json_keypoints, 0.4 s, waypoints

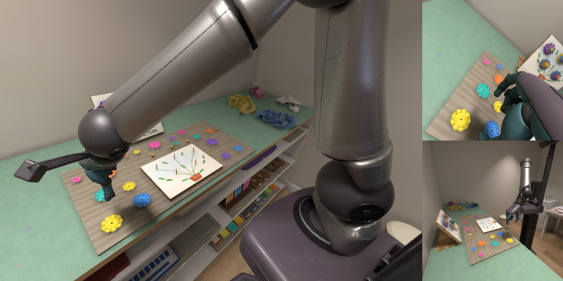R 389 407 170, -1 -1 -100, 96 27 -1, 41, tips 15 8 118, 15 85 118, 6 43 74, -10 40 66, -22 39 60. Base. Camera -3 366 542, 69 -47 -56, -51 -86 9
{"arm": {"points": [389.8, 407.6, 289.6, 359.6, 398.6, 169.8, 418.8, 415.1, 169.4], "thumb": [14.8, 8.0, 118.0], "index": [15.1, 85.3, 118.5], "middle": [6.0, 43.4, 74.5], "ring": [-9.9, 40.3, 66.1], "little": [-21.5, 39.3, 59.7]}, "base": [0.0, 0.0, 0.000]}

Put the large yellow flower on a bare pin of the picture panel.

{"arm": {"points": [397.3, 409.4, 165.6, 367.7, 400.5, 45.6, 427.0, 418.1, 45.6], "thumb": [14.3, 7.2, 118.2], "index": [15.1, 85.9, 118.5], "middle": [6.0, 43.4, 74.1], "ring": [-9.8, 40.4, 65.8], "little": [-21.4, 39.4, 59.7]}, "base": [-0.1, -0.2, 0.000]}
